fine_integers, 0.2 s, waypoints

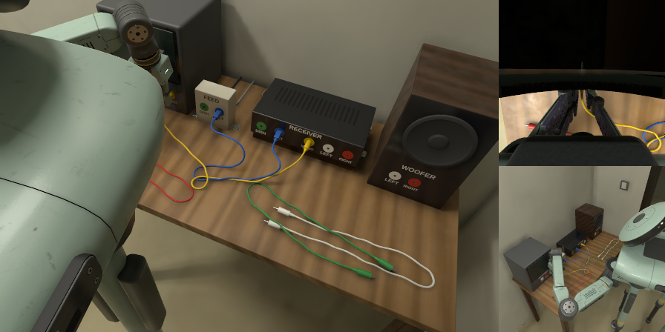R 668 38 851, 25 -5 -97, -20 -98 0, 11. Base. Camera -38 -296 1447, 66 8 -75, 19 -98 6
66776,3828,85110,30755,-3137,3979,1143,0,0,0

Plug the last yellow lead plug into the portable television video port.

66766,3822,85094,30697,-3149,4000,2361,7,-65,5
